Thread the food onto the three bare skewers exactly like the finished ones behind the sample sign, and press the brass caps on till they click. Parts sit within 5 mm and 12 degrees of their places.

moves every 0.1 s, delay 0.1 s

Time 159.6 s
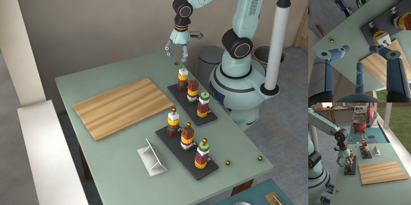C543 R532724574501600501440502420056t500464646i531518647m469518647e609624589

R497532543500499500500
R498532543
R500532544500499500500
R503532543
R504529538501499501500
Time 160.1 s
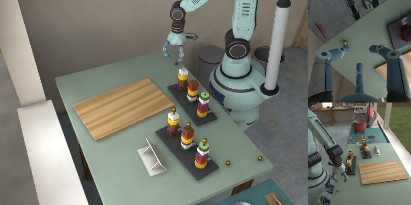C543 R531741597501600499442500419056t500464646i531518647m469518647e598624583

R504522529
R503514519
R502508509501500500500
R501503503
hold
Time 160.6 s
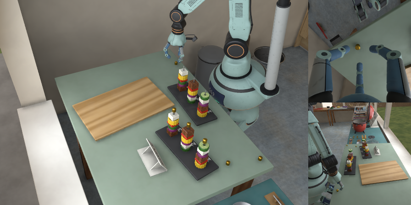C543 R532750609500600500442500418056t500464646i531518647m469518647e588626584

hold
hold
R501507503t500512500i490494500m510494500
R502514505
R501520504t500512500i490494500m510494500
R500522502t500512500i489494500m511494500
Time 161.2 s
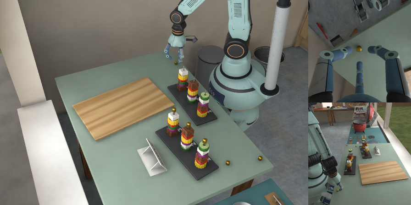C543 R533753610500600500442500418041t500473647i525515647m475515647e585626585

R501517500t500512500i489494500m510494500
R501508500t500511500i489494500m511494500
R500503500t500503499i495497498m505497498
Rt500509495i488492493m512493493
Rt500516490i479487485m521488485
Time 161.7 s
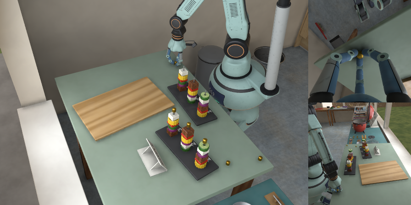C543 R533760610500600500442500418013t500487647i513508647m487508647e579627587

Rt500520488i475486482m524486483
Ri476487483
Rm523487484
R500497500
R500494499
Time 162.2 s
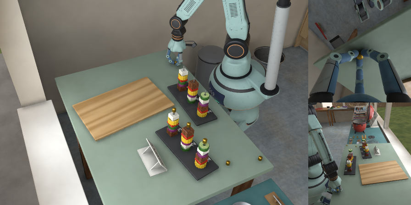C543 R533760610500600500442500418009t500489645i511506645m488506645e579628587

R500491495
R499488489
R499480478
R499472469
R500468465
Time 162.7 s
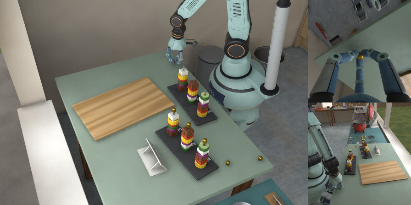C543 R533754605500600501442501418009t500489645i511506645m488506645e586626585

R501466464
R501466463
R502465462
R502466462
R503466462
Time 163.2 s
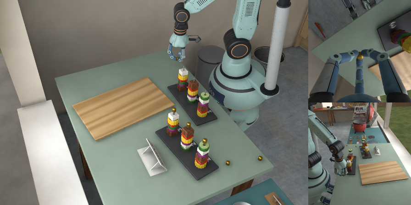C543 R533735585500600501442501418009t500489645i511506645m488506645e605624585

R504468462
R505470459
R506477458
R507485459
R506494468
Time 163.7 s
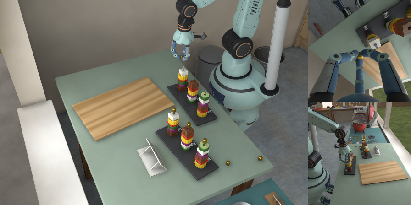C543 R535720566500600501442500418009t500489645i511506645m488506645e611624592

R504502480
R502503490
hold
R500500500
hold
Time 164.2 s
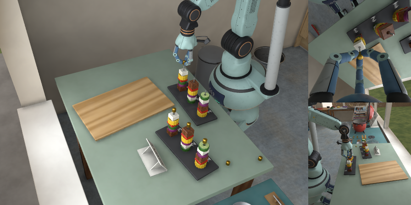C543 R537718553500600500442500418009t500489645i511506645m488506645e607624594

hold
R500501500
R500504500499500500500t500517490i476489484m524487483
R500506501
R500506501499500500500
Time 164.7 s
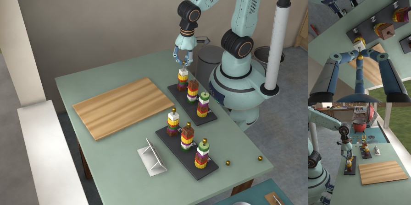C543 R537719554500600499442499418009t500489645i511507645m488506645e607624594

R501505500
R500505500
R500505500
R500505500
R500505500
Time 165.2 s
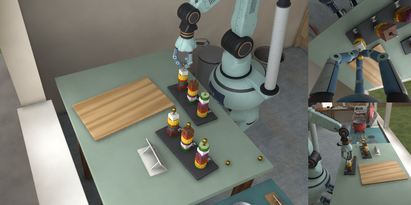C543 R537722554500600498442499418009t500489645i511507645m488506645e606624593

R500505500
R500505500
R500504500
R500506500
R500507500
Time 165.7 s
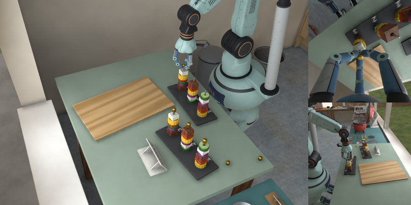C543 R537724554500600498442499418009t500489645i511507645m488506645e606624593

R499500500
R499499500
hold
hold
hold
hold
R499499500
R499498500
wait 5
R499499500t500509496i487494493m513493493
Rt500499500i499500500m501500500
Rt500498500i502501500m498501500
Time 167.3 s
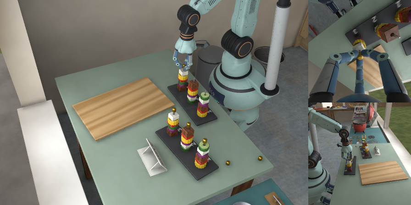C543 R537724554500600498442499418009t500489645i511506645m488506645e605624592

R500499499t500496500i503502500m497502500
R501493497t500489500i509506500m491506500
R503487491t500476500i519511500m480512500
R509487476t500480501i516510501m483510501
R513489460t500488501m489506501
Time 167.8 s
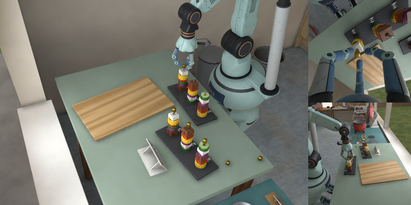C543 R538720550500600498442499418041t500470646i524514646m475514646e606624594

R516494452
R518498450
R518500449i501500500
R518500449500500500500
R518500448
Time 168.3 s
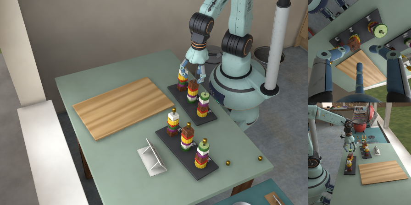C543 R547718524500600499442499418056t500464647i531518647m469518647e596624591

R518501448
R518507448
R517513451
R517519452
R517524452
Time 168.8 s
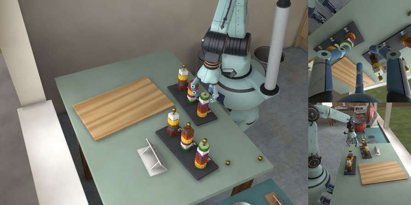C543 R557721496500600500442500418056t500464647i531518647m469518647e586627575

R516526454
R516526454
R516525455
R516526454
R516527453
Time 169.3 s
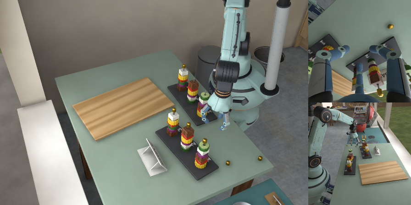C543 R565735471500600500442500418056t500464647i531518647m469518647e582636551

R516526454
R516526455500499500500
R515524458
R511519467499500501500
R506512480
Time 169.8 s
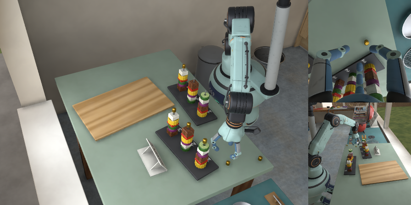C543 R574748447500600501443501418056t500464647i531518647m469518647e584651528

R503506490
hold
hold
hold
hold
